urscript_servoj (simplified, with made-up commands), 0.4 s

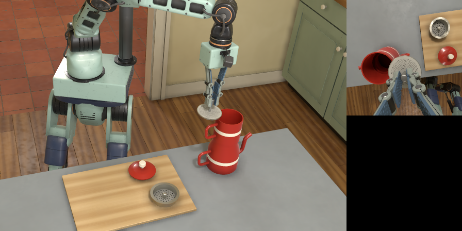R joints -23 40 64 74 -40 86 -130, 329 468 276, 8 0 -100, 54 -84 4, 12. Torso joints 368. Camera 1542 387 1094, -80 -2 -59, -8 99 7
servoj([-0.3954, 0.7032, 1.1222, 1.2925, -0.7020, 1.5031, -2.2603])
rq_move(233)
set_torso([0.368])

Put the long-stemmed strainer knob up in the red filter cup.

servoj([-0.5309, 0.8060, 1.1265, 1.1253, -0.7618, 1.6095, -2.5149])
rq_move(254)
